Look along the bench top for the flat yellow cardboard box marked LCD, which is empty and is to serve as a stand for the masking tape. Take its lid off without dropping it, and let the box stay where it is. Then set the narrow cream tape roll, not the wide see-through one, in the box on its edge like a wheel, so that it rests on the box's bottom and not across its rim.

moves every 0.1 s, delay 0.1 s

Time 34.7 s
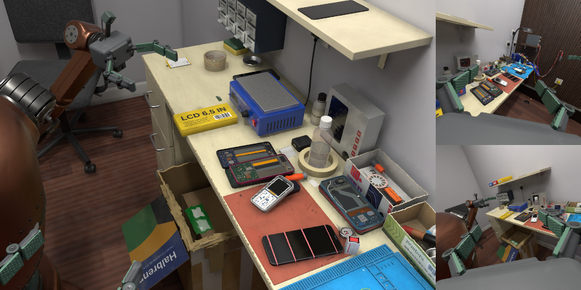C539 R456610332531507595595502468138e385674251 L462617464581507441441510420138e358683501

hold
R500503500 L500503500
R501511499e497507493 L501510499e498507498
R502522499500500501500e497515489 L502520499500500501500e497515495
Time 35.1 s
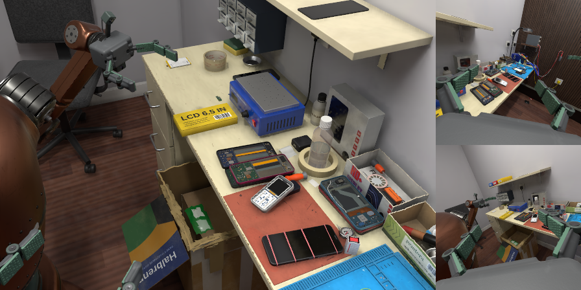C539 R456610332532507595595502468138e385674251 L462617464581507441441510420138e358683501

R503532499e496523486 L503530499e496523491
R503534499e497527487 L502533499e496527487
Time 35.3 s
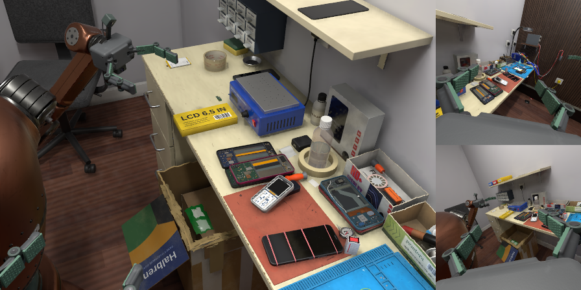C539 R456614332532507595595502468138e384677249 L462621464581508441441510420138e358687499

R500531500e498527488 L500531500e497528487
R499528500e500526488 L499529500e497527487
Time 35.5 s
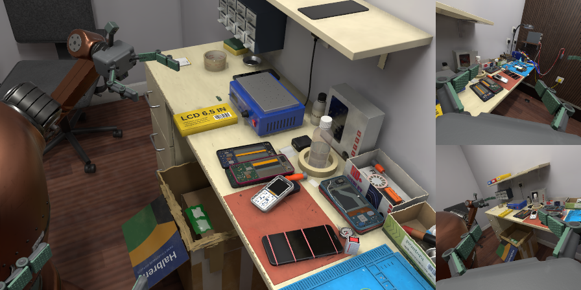C539 R457618332532507595595503468138e383680248 L463625463580508441441509420138e357689498

R498525500e502524487 L498525500e498524490
R497517501500500499500e505519486 L498519501500500499500e498520494
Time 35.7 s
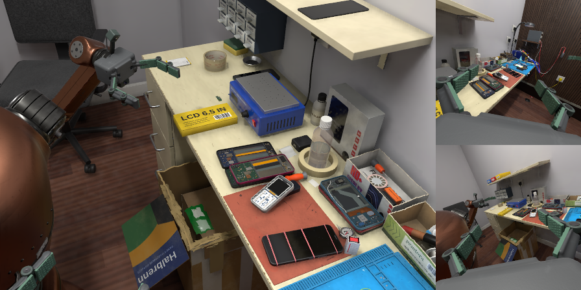C539 R457623332532507595595503468138e383684246 L463629463581508441441509420138e357693496

R497508502e504510489 L497510501e498512496
hold
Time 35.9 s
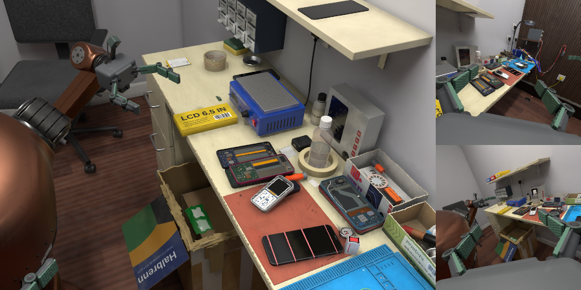C539 R457627332532507595595503468138e384687244 L463633464581508441441509420138e356697494

R498499501
hold
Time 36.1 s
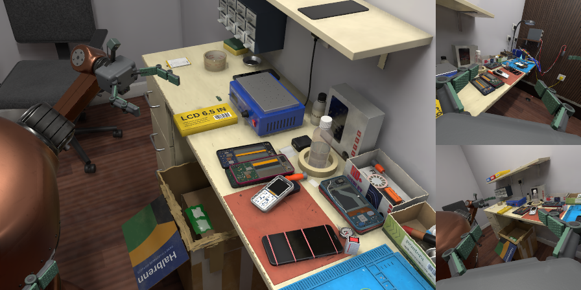C539 R456627332532507595595502468138e385688242 L462634464581507441441510420138e356698494

L500501500
hold
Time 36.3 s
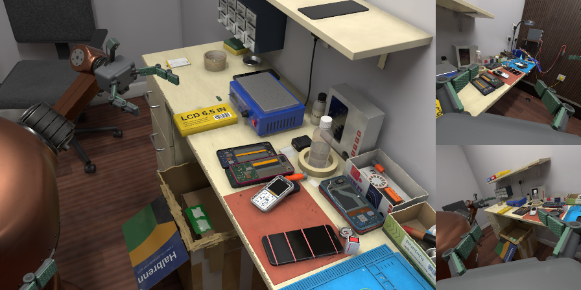C539 R456627332532507595595502468138e384688242 L462634464581507441441510420138e356698494

R500501501500500500466 L501501501500500500462
R504504517498500501500 L513509509500499502500
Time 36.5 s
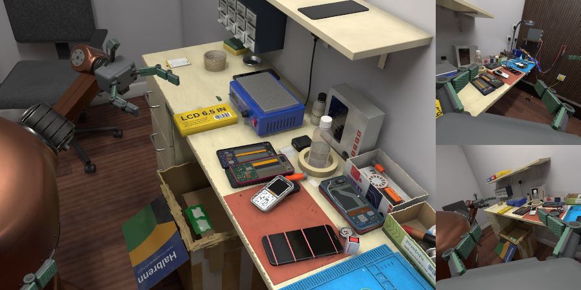C539 R456627332532507595595502468138e384688242 L462634464581507441441510420138e356698494

R509509539496501502500 L529520520501497506500
R513513560494501503500 L542530530501495510500
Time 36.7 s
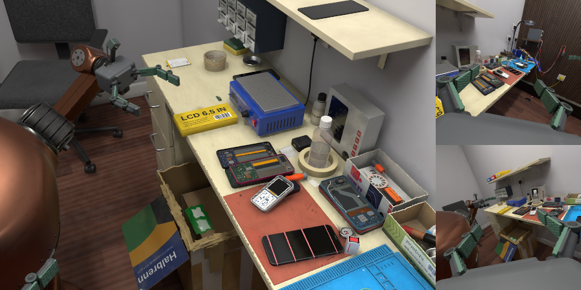C539 R456628333532507595595502468132e385688242 L463635464581507441441510420132e356698494

R515515570493502503500 L547535535501493513500
R515515571492502503500 L542533533501490515500
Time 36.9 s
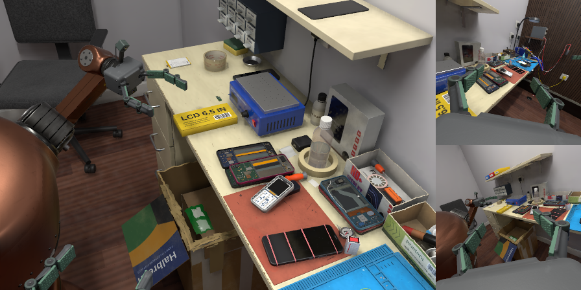C539 R458629341532511594595503468116e389685243 L469639468581511443442507419115e358697497

R516515572492502503500 L534529530502488518500
R516516572492502503500 L525523526502487520500
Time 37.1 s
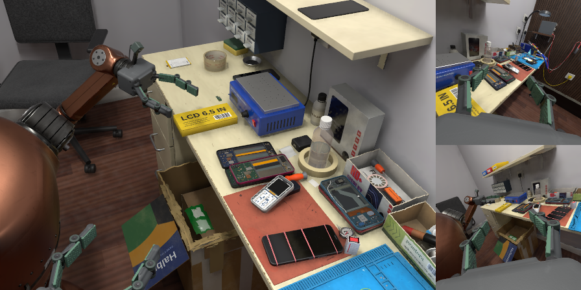C539 R461632353533515593594503467104e397682244 L476644474582517446445503417100e360694501

R515516572492502504500 L518518523502487522500
R515516572492503504500 L513515519502487522500
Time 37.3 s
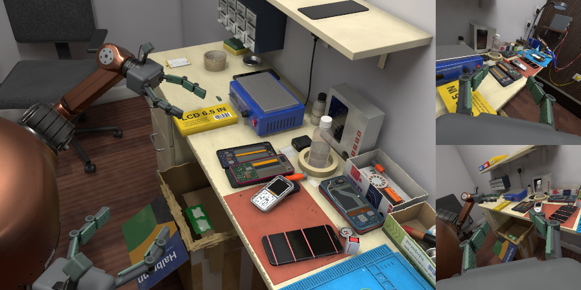C539 R463634364533520592594503466104e405676246 L481648478583526452450499413100e359687505

R516516572492503504500e562468538 L509513517502487522500
R516516572492503503500e560470546 L506511515502487522500
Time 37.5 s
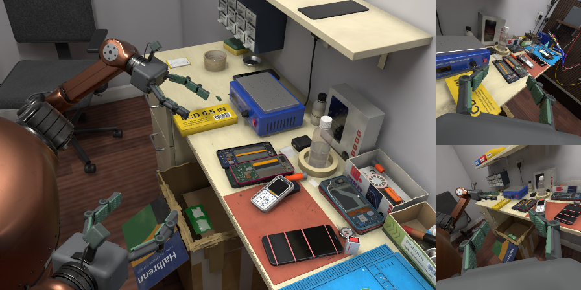C539 R466637375533524591594504465104e415671250 L483651481583537457457494410100e358677510

R516516572492502503500 L505509514502487521500
R515515573492502503500 L504508513502487521500
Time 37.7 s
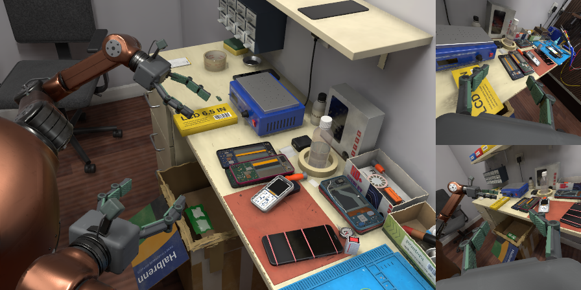C539 R468639387534528590593504463104e424667257 L484653484580547464464490407100e357667515

R515515573492503504500 L502508513502487521500e514439517
R514516573491504504500 L501508512502487522500e522450517
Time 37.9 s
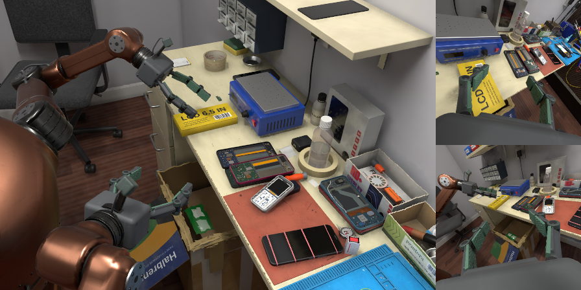C539 R470642398534533588593504463104e433663265 L485654486577557469472487405100e358656518

R513516573491505504500 L501507511502487522500e530460516
R510516574491506504500 L500506511502487522500e536469516
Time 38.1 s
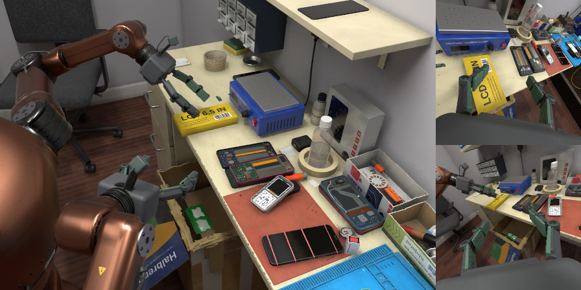C539 R473644409535537586592504461104e440659275 L485656488571566475480485403100e360647521

R508517574492507503500 L500506511502487522500e540471514
R505517574492508503500 L500506510502488521500e543476512
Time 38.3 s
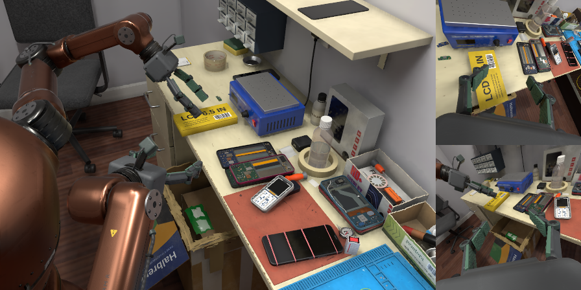C539 R475647421536542583591504459104e446654286 L485657490564574481489484402100e366642523

R502517574492509503500 L500506511502488521500e543477510
R499517574492510504500 L499506511502488522500e545481509
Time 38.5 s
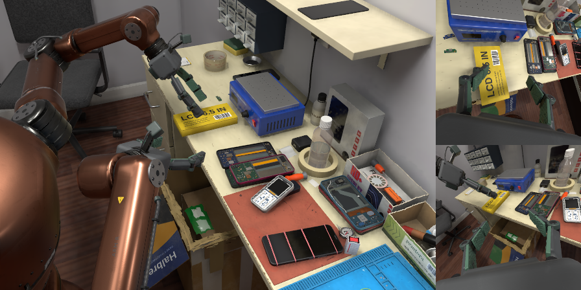C539 R476650433538547580589504455104e450650298 L485658491556581485498484401100e372638525

R496517574492512504500 L499506511502487522500e548482507
R492517573492514504500 L499505510502487522500e548485506
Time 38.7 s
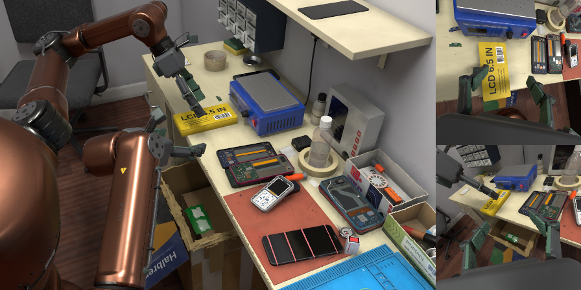C539 R476652444541551576587504451104e453646311 L485659493547587489506485401100e379635527

R488518572492515503500 L499505510502487522500e545481503
R486517572492517503500 L499505511502488522500
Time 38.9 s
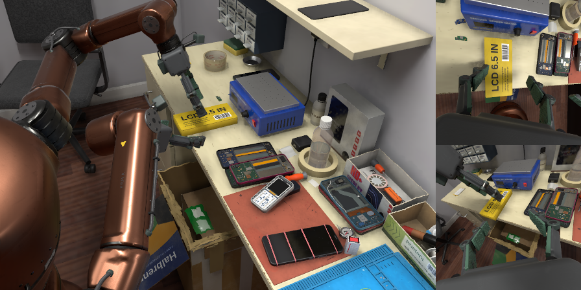C539 R475655456544555571583504445104e453642325 L485660495537593493515486402100e386632528

R484518571492517503500e474464595 L499506511502488522500
R484517567493517503500e466454590 L499505510502489520500
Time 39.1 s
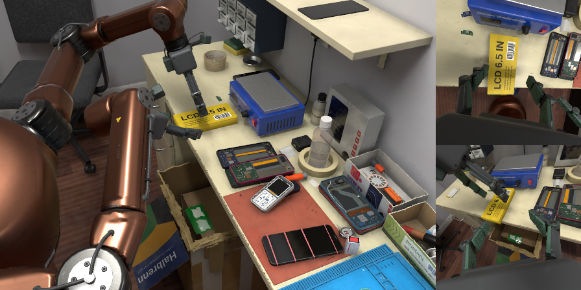C539 R473658467549559564579502438104e451638340 L485661497526596495523489403100e393629528

R484516562493516503500e458449584 L499505509502489519500
R486513551494513502500e456449572 L499504507502491515500e529488497
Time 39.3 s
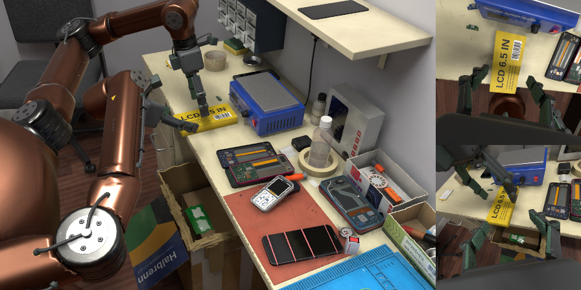C539 R471661478553563557572501431104e447631355 L485662499514599497530493405100e398625528

R491508534496509501500e465461550 L499503505502494511500e523497498
R495503518e478474527 Le514506500
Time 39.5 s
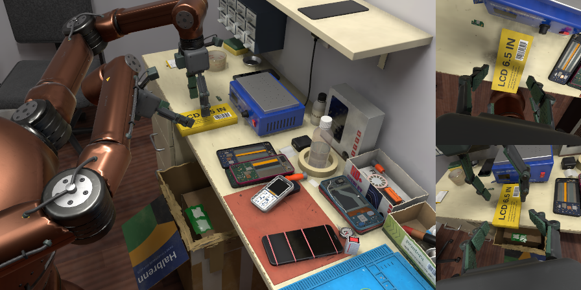C539 R468663487556566550567499425104e440623368 L485663500505600499536497407100e403622527

Re491487509
R499499502501501500500 L500499499
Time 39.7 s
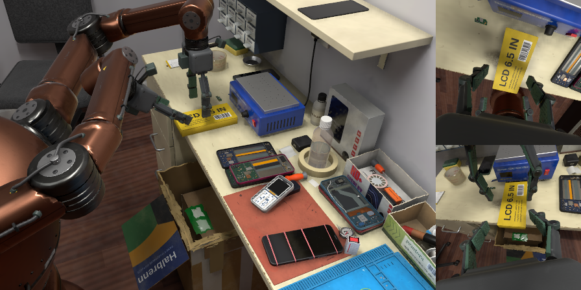C539 R468664491558567546564498423104e435618374 L485663501500600500538500408100e406622527

hold
hold
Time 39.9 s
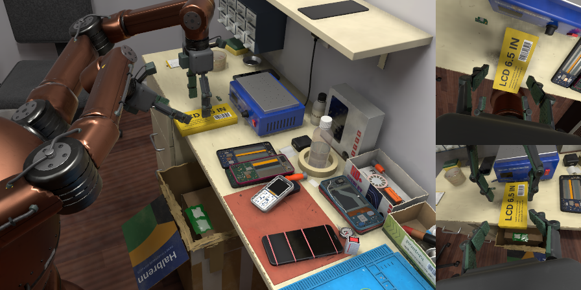C539 R467664492558567546563498423104e434616374 L485663501500600500538500408100e407623527

hold
hold
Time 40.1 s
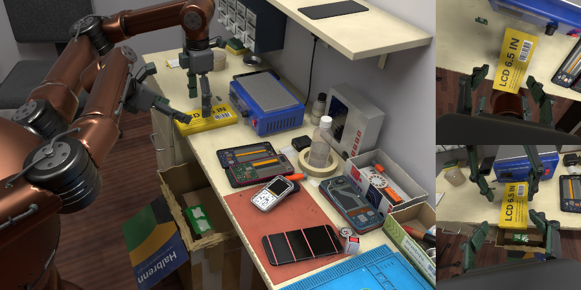C539 R467664492559567546563498422104e434616375 L485663501500600500538500408100e407623527

hold
R499499499
R498499499 L499498499
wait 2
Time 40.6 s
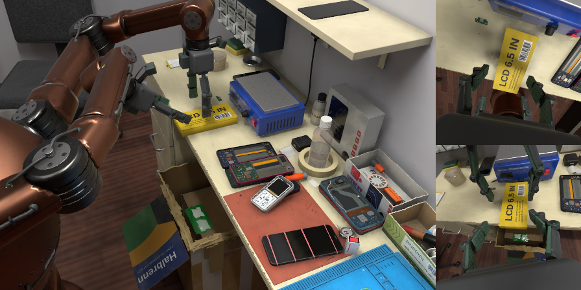C539 R467664492559567546563498422104e434616374 L485663501500600500538500408100e407623527

hold
hold
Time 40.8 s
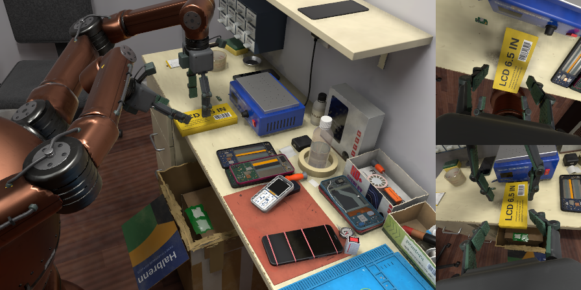C539 R467664492559567546563498422104e434616374 L485663501500600500538500408100e407623527

R503508497500501500500 L501505496500500500496
R506517495500503500500e499500502 L502511492
R506526495e498497502 L502516492
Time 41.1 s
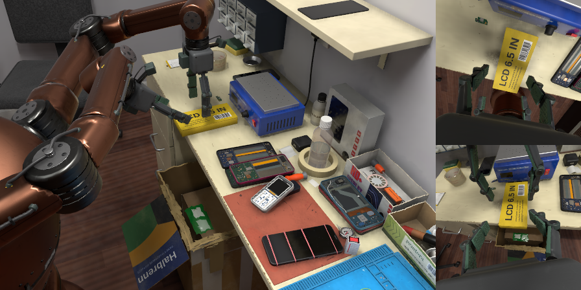C539 R467664492559567546563498422104e434616374 L485663501500600500538500408099e407623527

R504527497e496495505 L502516495
R501523499e496495504 L500512498
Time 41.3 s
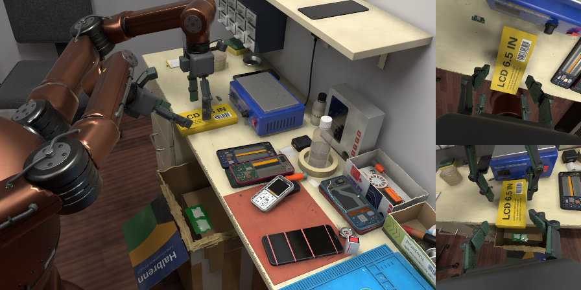C539 R468668491559567545561498421104e434616375 L486665499500600500538500408096e407623527

R500518499e496493503 L500509499
R499512499e496494504
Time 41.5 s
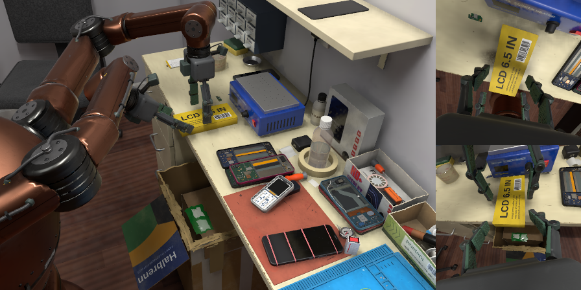C539 R469673491560567544561498421104e433616375 L486668499500600500538500408096e407624527

R499507499 L499503500
hold
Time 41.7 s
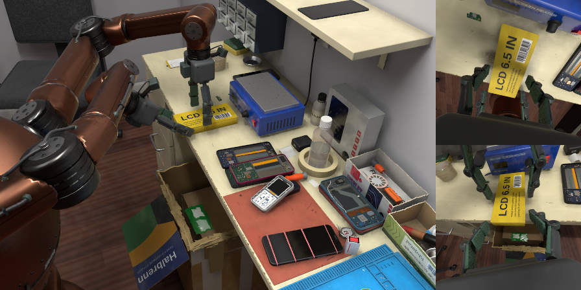C539 R469675491560567544561498421104e432614376 L486669499500600500538500408096e407624527

hold
hold
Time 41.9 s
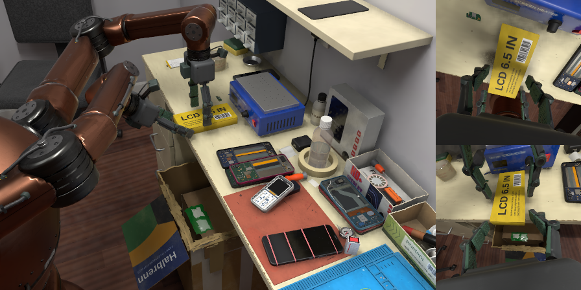C539 R469676491560567545561498421104e432614376 L486669499500600500538500408096e407624528

R500500500500500500482
hold
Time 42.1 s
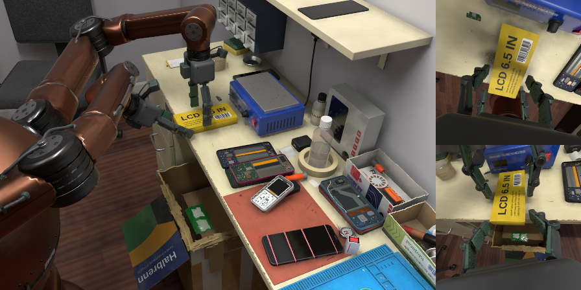C539 R469676491560567544561498421104e432614376 L486670499500600500538500408096e407624528

hold
hold
